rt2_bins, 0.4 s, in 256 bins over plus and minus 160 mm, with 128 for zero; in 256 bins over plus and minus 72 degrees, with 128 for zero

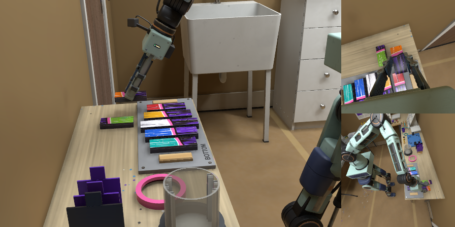R 569 -287 77, 50 -5 -86, -11 -99 0, 39. Base. Camera 631 745 457, -15 -90 -41, -98 18 -4

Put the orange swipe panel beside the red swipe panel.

0 61 114 123 128 127 129 255 128 128 128
